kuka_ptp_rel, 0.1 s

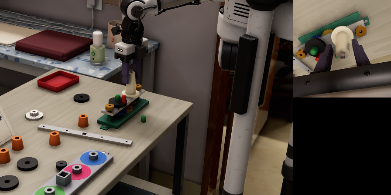R joints 62 105 -92 128 -79 79 57, 621 15 112, 1 0 -100, 12 -99 0, 40. Torso joints 622. Base. Camera -397 1015 716, 62 -66 -43, -71 -70 4

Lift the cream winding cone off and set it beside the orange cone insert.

GRIP(0.2)
